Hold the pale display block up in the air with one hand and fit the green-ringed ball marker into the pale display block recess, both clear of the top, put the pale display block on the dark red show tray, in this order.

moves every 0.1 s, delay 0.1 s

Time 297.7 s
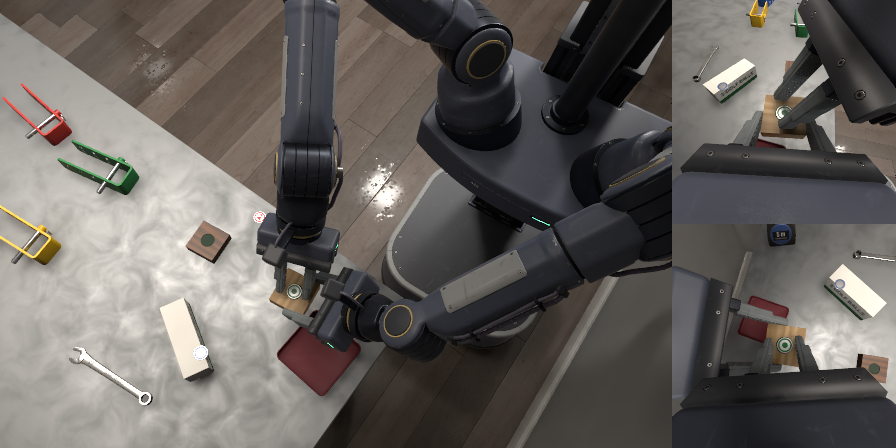C566 R483703308488589456404500527031e495619405 L484708308431562538548500588060e586629309

R510469529 L512513479500507500500
R510472530500500500511 L515518471500509500500
R508480524 L517524465500510500500
R506486517 L517529464500510501500
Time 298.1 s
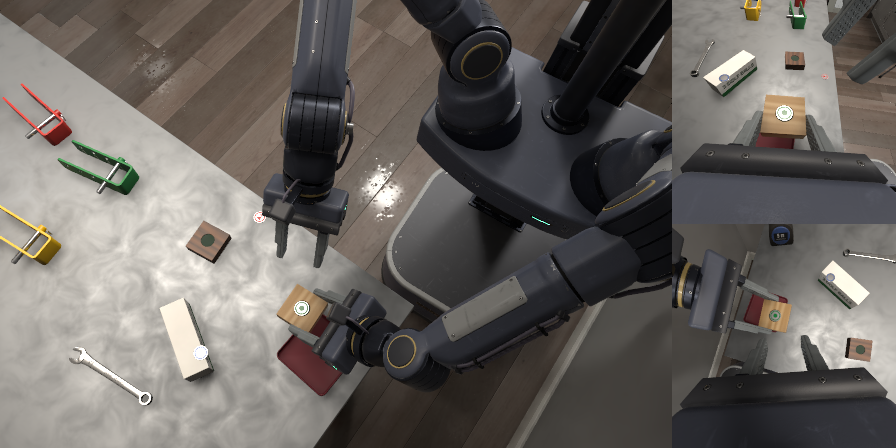C566 R486692319488589456404500527048e504610417 L488713300435562544556500583060e586636304

R503493508 L513534474500507501500
L507534488500504500500
L503528497
L502520499500500500500
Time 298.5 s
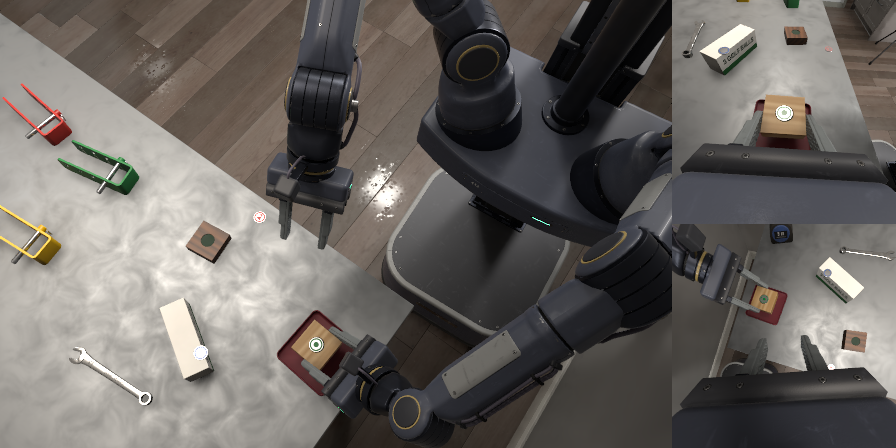C566 R487688323488589456404500527048e509607421 L493727289440561551564500577060e585650296

L501512500
L501509501
L501504500
L501501500
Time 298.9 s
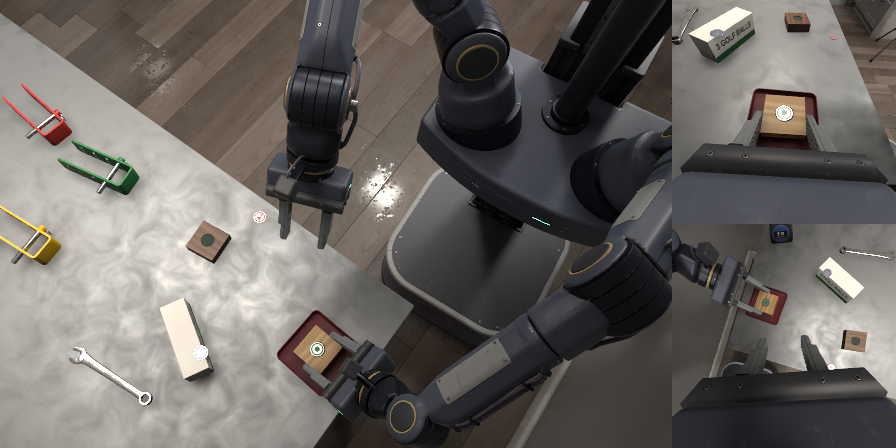C566 R487688323488589456404500527048e509607421 L493733289440562551564500577060e584655295

hold
hold
L501500501500500500510
hold
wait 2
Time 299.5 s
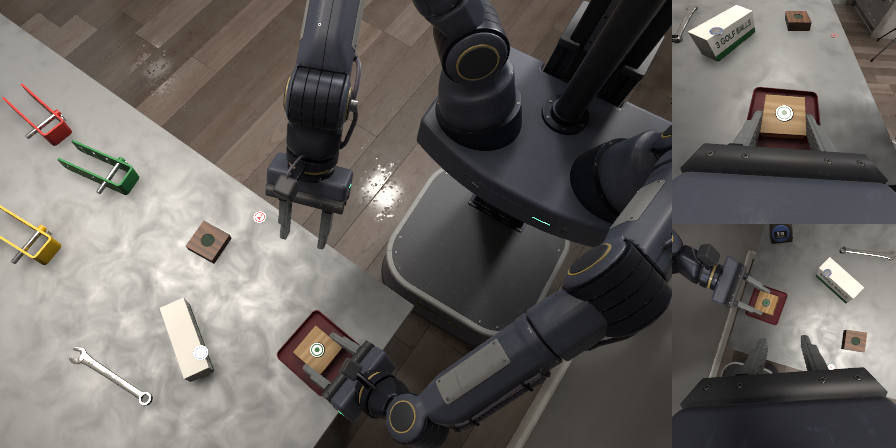C566 R487688323488589456404500527048e509607421 L493734289440562550564500577065e584655295

hold
hold
L502495499
L504489498
L507481496
